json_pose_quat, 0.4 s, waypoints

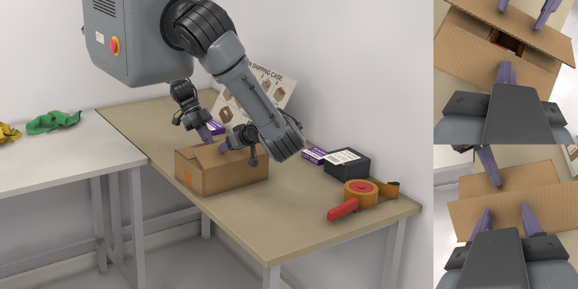R 381 141 143, 1 80 -60, 100 -1 1, 57. L 366 239 122, 18 -61 -77, -96 -27 -1, 0. Base. Camera -653 -1362 972, 50 76 -41, 84 -54 1
{"right": {"position": [0.381, 0.141, 0.143], "rotation": [0.310, -0.635, -0.632, -0.318], "gripper": 0.057}, "left": {"position": [0.366, 0.239, 0.122], "rotation": [0.203, 0.747, -0.571, 0.272], "gripper": 0.000}, "base": [0.000, 0.000, 0.000]}

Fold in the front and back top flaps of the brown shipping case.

{"right": {"position": [0.378, 0.143, 0.124], "rotation": [0.308, -0.640, -0.632, -0.311], "gripper": 0.051}, "left": {"position": [0.362, 0.242, 0.119], "rotation": [0.200, 0.751, -0.571, 0.265], "gripper": 0.002}}
